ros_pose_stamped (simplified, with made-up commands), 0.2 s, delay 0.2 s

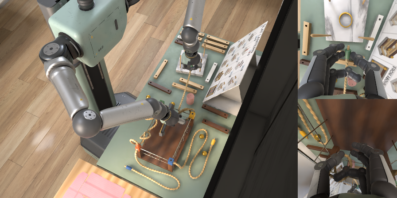R 529 -27 65, 18 41 -89, -95 -17 -27, 15, tips 0 -17 145, 23 20 147, 0 16 147, -23 -21 97. L 422 259 105, -7 19 -98, 94 33 0, 11, tips 0 16 145, 23 -16 146, 0 -13 147, -23 22 98. Base. Camera 905 -639 1442, -35 39 -85, 81 59 -6
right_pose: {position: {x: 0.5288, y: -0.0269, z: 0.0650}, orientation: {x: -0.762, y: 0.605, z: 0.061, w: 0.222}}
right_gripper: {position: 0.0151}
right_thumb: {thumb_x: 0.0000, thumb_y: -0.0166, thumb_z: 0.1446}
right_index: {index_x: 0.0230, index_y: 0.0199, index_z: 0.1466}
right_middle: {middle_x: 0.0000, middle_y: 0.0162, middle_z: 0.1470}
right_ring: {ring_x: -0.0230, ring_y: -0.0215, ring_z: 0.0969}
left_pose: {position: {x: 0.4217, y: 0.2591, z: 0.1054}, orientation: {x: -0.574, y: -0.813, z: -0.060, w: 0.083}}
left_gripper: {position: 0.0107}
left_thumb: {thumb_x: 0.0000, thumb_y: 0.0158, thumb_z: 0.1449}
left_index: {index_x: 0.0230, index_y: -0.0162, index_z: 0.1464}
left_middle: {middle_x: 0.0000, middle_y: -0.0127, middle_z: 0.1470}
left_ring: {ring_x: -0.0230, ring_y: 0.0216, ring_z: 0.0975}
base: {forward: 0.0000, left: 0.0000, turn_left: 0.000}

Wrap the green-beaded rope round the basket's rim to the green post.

right_pose: {position: {x: 0.5285, y: -0.0219, z: 0.0668}, orientation: {x: -0.763, y: 0.602, z: 0.065, w: 0.225}}
right_gripper: {position: 0.0153}
right_thumb: {thumb_x: 0.0000, thumb_y: -0.0167, thumb_z: 0.1446}
right_index: {index_x: 0.0230, index_y: 0.0198, index_z: 0.1467}
right_middle: {middle_x: 0.0000, middle_y: 0.0163, middle_z: 0.1470}
right_ring: {ring_x: -0.0230, ring_y: -0.0215, ring_z: 0.0976}
left_pose: {position: {x: 0.4186, y: 0.2677, z: 0.1058}, orientation: {x: -0.574, y: -0.812, z: -0.060, w: 0.083}}
left_gripper: {position: 0.0000}
left_thumb: {thumb_x: 0.0000, thumb_y: 0.0077, thumb_z: 0.1418}
left_index: {index_x: 0.0230, index_y: -0.0158, index_z: 0.1465}
left_middle: {middle_x: 0.0000, middle_y: -0.0033, middle_z: 0.1435}
left_ring: {ring_x: -0.0230, ring_y: 0.0216, ring_z: 0.0983}
